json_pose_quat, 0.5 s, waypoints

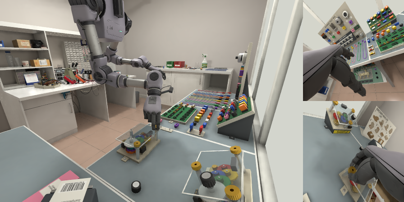R 398 -319 86, 0 0 -100, 12 -99 0, 18, tips 13 30 124, 22 63 125, 5 63 125, -12 42 57, -28 39 51. L 289 320 189, 24 0 -97, -97 0 -24, 96, tips 15 12 123, 26 -105 124, 5 -106 125, -16 -106 122, -40 -102 103. Base. Camera 504 -867 391, -22 92 -31, 97 22 -1
{"right": {"position": [0.398, -0.319, 0.086], "rotation": [0.001, -0.998, -0.059, -0.002], "gripper": 0.018, "thumb": [0.013, 0.030, 0.124], "index": [0.022, 0.063, 0.125], "middle": [0.005, 0.063, 0.125], "ring": [-0.012, 0.042, 0.057], "little": [-0.028, 0.039, 0.051]}, "left": {"position": [0.289, 0.320, 0.189], "rotation": [0.087, -0.701, 0.703, -0.085], "gripper": 0.096, "thumb": [0.015, 0.012, 0.123], "index": [0.026, -0.105, 0.124], "middle": [0.005, -0.106, 0.125], "ring": [-0.016, -0.106, 0.122], "little": [-0.040, -0.102, 0.103]}, "base": [0.000, 0.000, 0.000]}

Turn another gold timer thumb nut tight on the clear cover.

{"right": {"position": [0.400, -0.320, 0.087], "rotation": [0.001, -0.929, 0.370, -0.003], "gripper": 0.003, "thumb": [0.018, 0.048, 0.119], "index": [0.021, 0.057, 0.123], "middle": [0.005, 0.053, 0.121], "ring": [-0.012, 0.043, 0.056], "little": [-0.028, 0.040, 0.051]}, "left": {"position": [0.290, 0.320, 0.189], "rotation": [0.086, -0.700, 0.703, -0.085]}}
